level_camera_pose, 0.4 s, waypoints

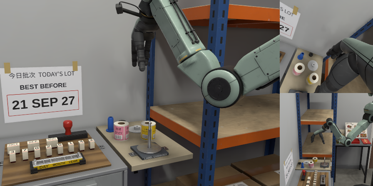R -1 92 908, 0 100 0, -14 0 99, 115, tips 19 -13 148, 27 125 149, 5 126 150, -16 126 145. Base. Camera 1270, 0 21 98, 100 -2 0
R500523477500600500486500599115t500500500i500500500m500500500r500500500 B500500500

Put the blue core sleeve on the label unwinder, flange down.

R500544477
